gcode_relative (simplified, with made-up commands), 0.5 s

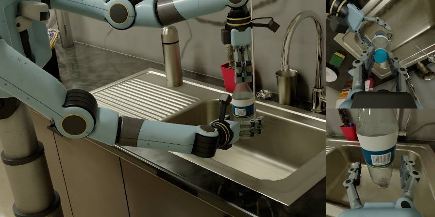R 646 59 102, 51 83 -21, 85 -53 0, 87. L 644 60 238, 1 0 -100, -11 99 0, 29. Camera 542 -1125 698, -10 91 -41, 99 5 -11

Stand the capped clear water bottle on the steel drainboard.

T1 G91 G1 X-52.5 Y-93.0 Z38.9 A0.0 B0.1 C-9.3 S100.2
T2 G91 G1 X-8.9 Y79.1 Z-15.5 A0.5 B0.5 C37.6 S17.6
